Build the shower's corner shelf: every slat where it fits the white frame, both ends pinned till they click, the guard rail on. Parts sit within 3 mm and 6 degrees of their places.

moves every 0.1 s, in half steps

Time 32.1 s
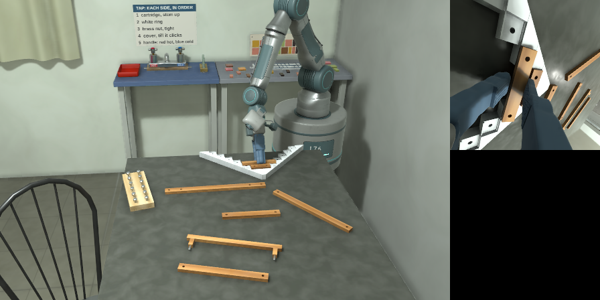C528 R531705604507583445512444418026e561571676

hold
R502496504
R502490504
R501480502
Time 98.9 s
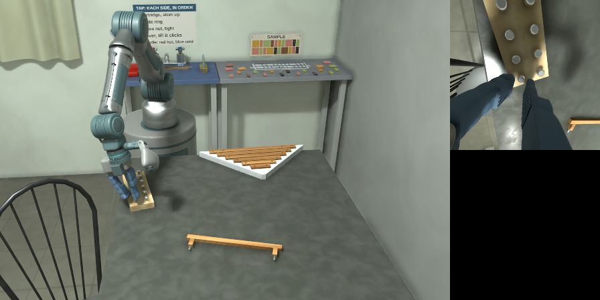C528 R424702540524597494595475480019e417581618

R504530503
R502516504
R500504504
hold
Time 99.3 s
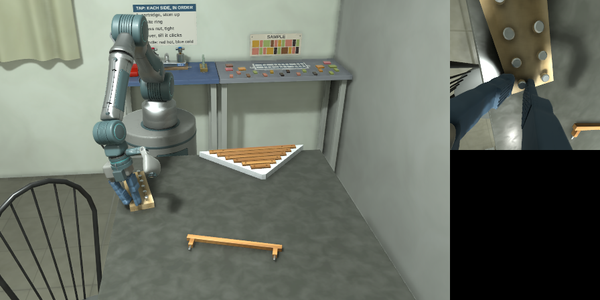C528 R425706540524597494595475480019e417582616

hold
R500498500500500500481
hold
hold
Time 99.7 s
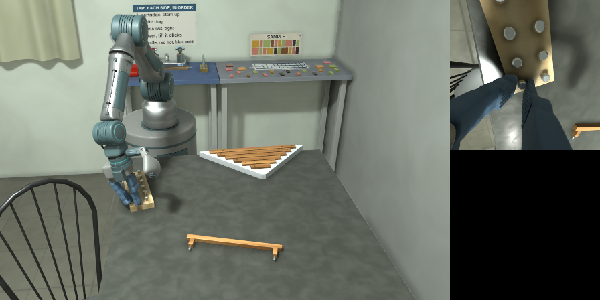C528 R425707540524597494595475480012e417583616

hold
hold
hold
hold
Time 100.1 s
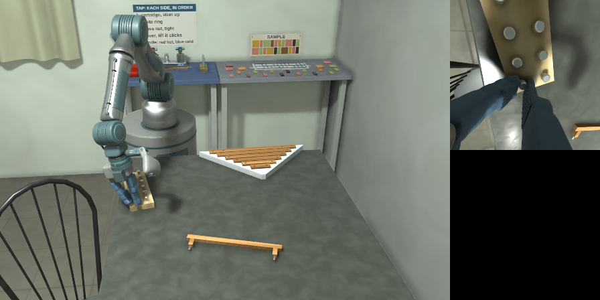C528 R425707540524597494595475480011e417583616

hold
R499490503
R499482503
R502468504
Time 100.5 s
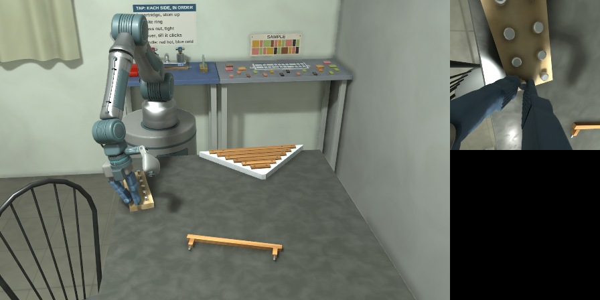C528 R424705540524597494595475480011e417582616

R504458504
R514452511
R527454518
R549462531
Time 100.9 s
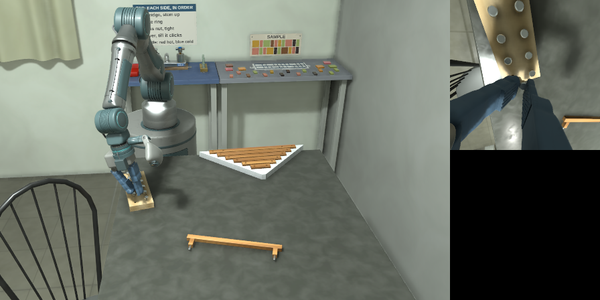C528 R428696542524597494595475480011e419578621

R570474541
R587484553
R596488557501500502500
R602490561
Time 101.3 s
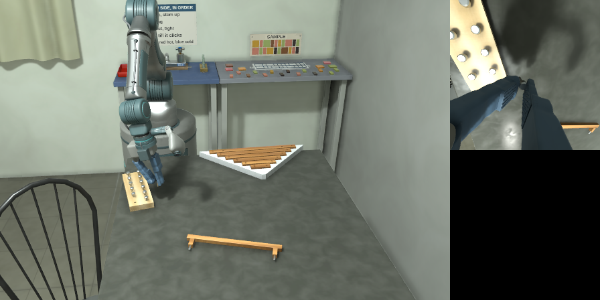C528 R445694552523597494595476480011e426572629

R602492561
R599492560
R599490560500500500500
R601492559
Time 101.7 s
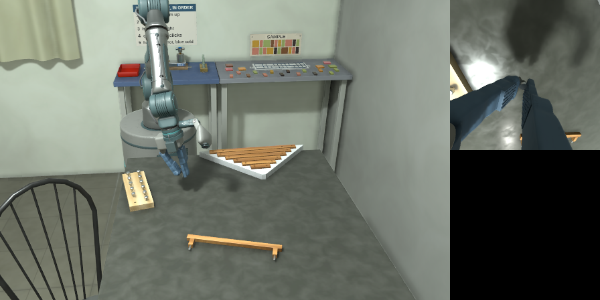C528 R463693562522597494595477480011e435567636

R602494561
R599498560502498499500
R599500560
R599506560501500502500
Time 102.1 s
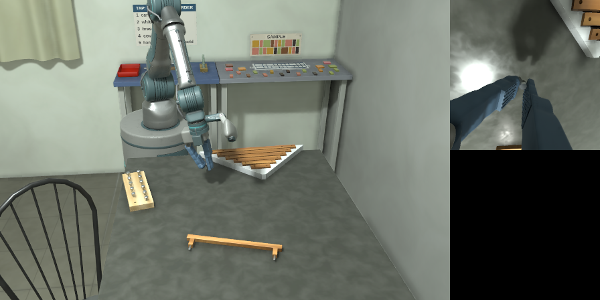C528 R486693575522597495596478481011e443566642

R599506560
R601506559
R599506560
R599506558
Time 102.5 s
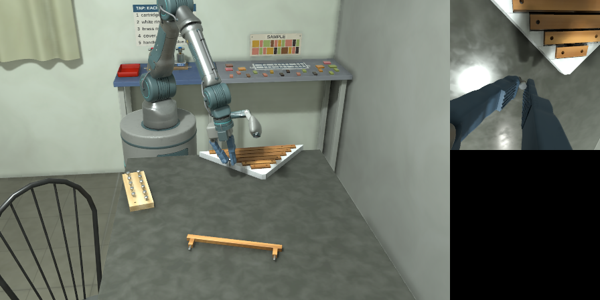C528 R507694586521598494596479480011e452566646

R596506557502498499500
R589504552
R576504545500500500500
R553502534
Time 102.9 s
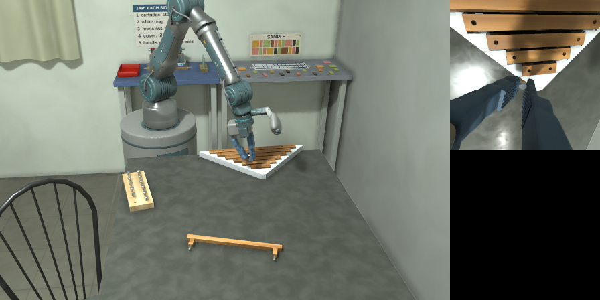C528 R524696596520598495596479480011e461568649

R533500521
R513498509
R504498503502500499500
hold
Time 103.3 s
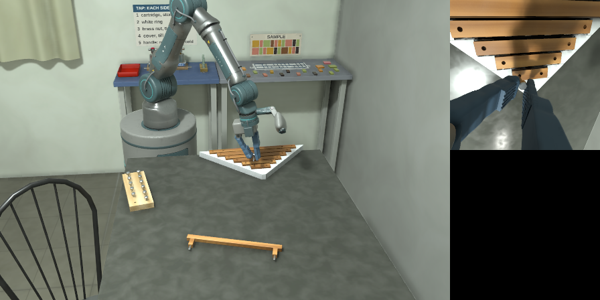C528 R527696598520598495596479480011e463568650

hold
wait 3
R495498498
hold
R495498498
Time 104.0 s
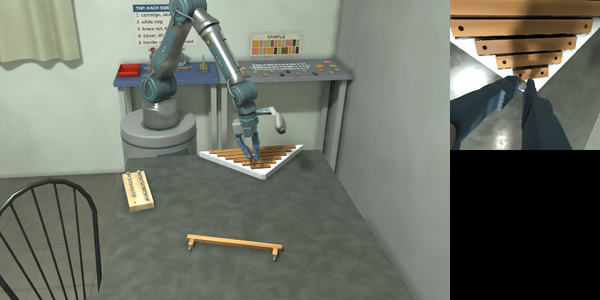C528 R527696598520598495596479480011e463569649

hold
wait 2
R498500501499500498500
R500504500498500496500
R502508499497500495500
